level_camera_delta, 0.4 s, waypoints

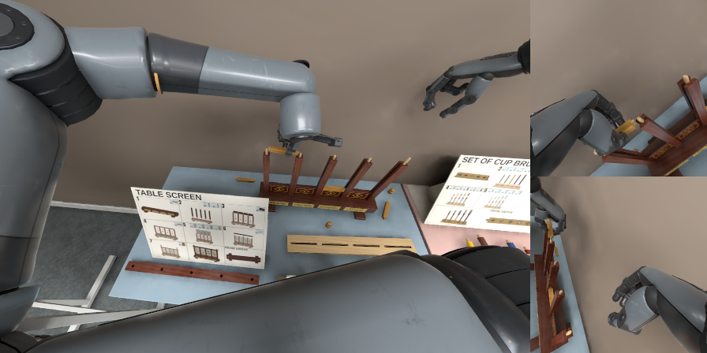R 441 268 400, 0 100 0, -53 0 85, 20, tips 17 29 124, 25 65 125, 6 65 125, -13 40 67. L 73 403 383, -12 99 3, -13 1 -99, 10, tips 17 -35 123, 25 -61 125, 6 -61 124, -14 -43 57. Base. Head -12 55. Camera 722, 0 82 57, 100 0 0

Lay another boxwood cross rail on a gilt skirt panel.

R500500500500500500501t500499500i500500500m500500500r500500500 L501509500500500500490t504469486i498519492m500515492r500501500 B500500500
